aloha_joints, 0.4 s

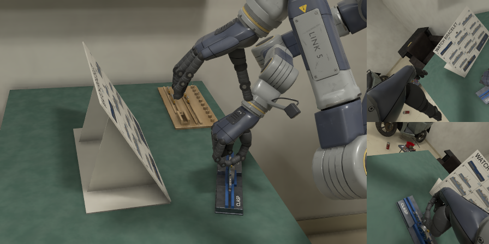R joints 1 56 -84 94 25 -77 55, 408 133 82, 2 -3 -100, 83 56 0, 0, tips 18 38 106, 19 51 108, 6 44 66, -10 41 59, -22 40 53. L joints 60 71 -35 111 62 -115 23, 437 322 341, 0 0 -100, -100 0 0, 96, tips 15 12 123, 21 -106 124, 4 -106 125, -13 -107 122, -28 -104 102. Torso joints 589. Base. Camera 370 1132 676, 13 -89 -44, -99 -16 3
[1.045, 1.241, -0.612, 1.945, 1.090, -2.002, 0.402, 1.00, 0.015, 0.012, 0.123, 0.021, -0.106, 0.124, 0.004, -0.106, 0.125, -0.013, -0.107, 0.122, -0.028, -0.104, 0.102, 0.024, 0.974, -1.462, 1.649, 0.429, -1.348, 0.964, 0.00, 0.018, 0.038, 0.106, 0.019, 0.051, 0.108, 0.006, 0.044, 0.066, -0.010, 0.041, 0.059, -0.022, 0.040, 0.053, 0.589, 0.000, 0.000, 0.000]

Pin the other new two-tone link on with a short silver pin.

[1.045, 1.241, -0.612, 1.945, 1.090, -2.002, 0.401, 1.00, 0.015, 0.012, 0.123, 0.021, -0.106, 0.124, 0.004, -0.106, 0.125, -0.013, -0.107, 0.122, -0.028, -0.104, 0.102, 0.035, 0.923, -1.505, 1.629, 0.356, -1.298, 0.984, 0.00, 0.018, 0.041, 0.105, 0.019, 0.048, 0.106, 0.006, 0.044, 0.066, -0.011, 0.041, 0.059, -0.021, 0.040, 0.053, 0.589, 0.000, 0.000, 0.000]
